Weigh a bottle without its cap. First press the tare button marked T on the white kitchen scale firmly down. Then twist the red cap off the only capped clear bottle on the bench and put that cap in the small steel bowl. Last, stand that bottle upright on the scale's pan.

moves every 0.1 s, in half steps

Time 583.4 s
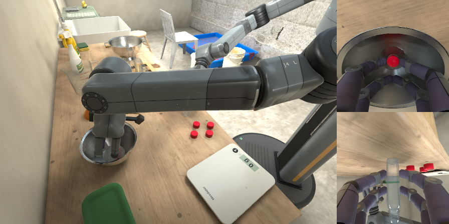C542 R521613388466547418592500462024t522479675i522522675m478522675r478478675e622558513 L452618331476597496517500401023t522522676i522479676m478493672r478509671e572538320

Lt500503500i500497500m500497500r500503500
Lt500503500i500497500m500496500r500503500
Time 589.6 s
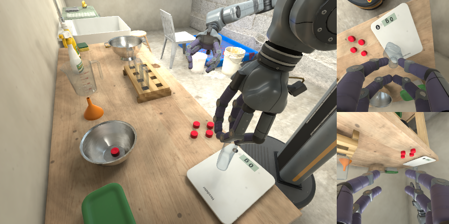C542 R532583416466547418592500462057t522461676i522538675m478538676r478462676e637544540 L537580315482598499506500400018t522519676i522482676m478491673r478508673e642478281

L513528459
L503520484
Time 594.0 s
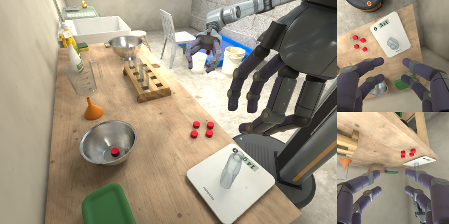C542 R532583415466547418592500462057t522461676i522538675m478538676r478462676e637544540 L539557309483599499507500400041t522531676i522470676m478470675r478530676e651473283

done
